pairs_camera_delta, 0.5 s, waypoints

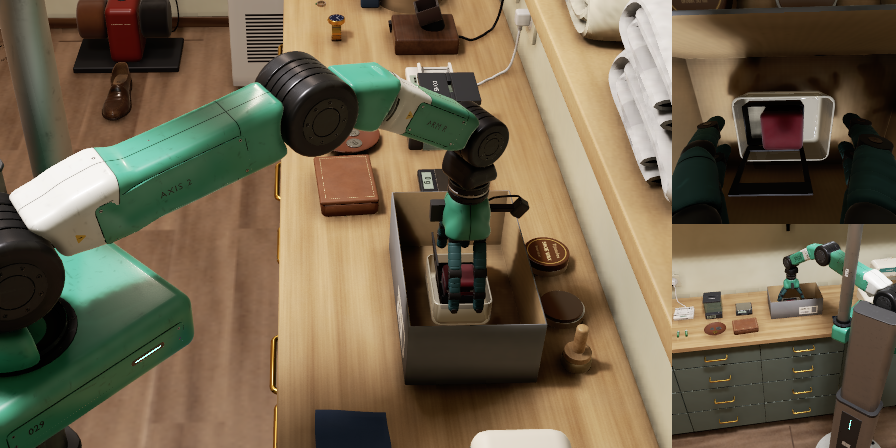R 190 72 1551, 0 78 62, 4 62 -78, 126, tips 18 -75 147, 18 74 147, -18 74 147, -18 -74 147. Camera 1082, 1 -78 -62

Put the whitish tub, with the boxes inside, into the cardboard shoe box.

position x=-12 y=-81 z=-75 grip=-1 thumb thumb_x=+0 thumb_y=+0 thumb_z=+0 index index_x=+0 index_y=-1 index_z=+0 middle middle_x=+0 middle_y=+0 middle_z=+0 ring ring_x=+0 ring_y=+0 ring_z=+0
